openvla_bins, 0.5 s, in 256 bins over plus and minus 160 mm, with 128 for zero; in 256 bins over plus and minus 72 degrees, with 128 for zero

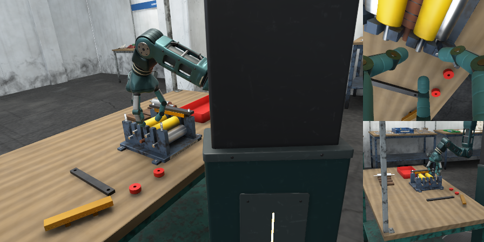R -110 -9 819, 8 92 38, 66 24 -71, 48, tips 0 -33 152, 28 16 153, -27 16 152. Base. Camera 411, -9 -93 -36

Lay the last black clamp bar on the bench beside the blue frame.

167 87 203 128 154 138 82 128 128 128 128 128 128 128 128 128 128 128 128
